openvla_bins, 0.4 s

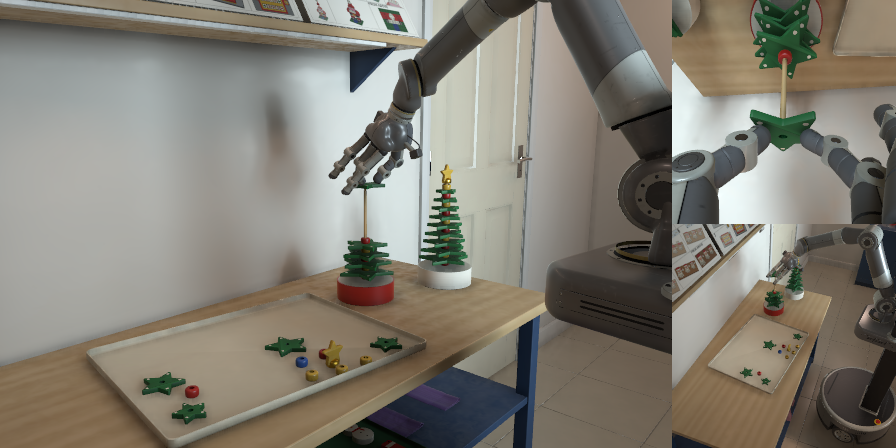R 89 -118 1405, -32 73 60, -80 13 -59, 28, tips 0 -25 176, 30 94 177, 0 26 178, -30 94 177. Base. Camera 482, -1 -98 -20

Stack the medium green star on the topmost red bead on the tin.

128 138 129 128 128 128 23 128 128 128 128 128 128 128 128 128 128 128 128 128 128 128
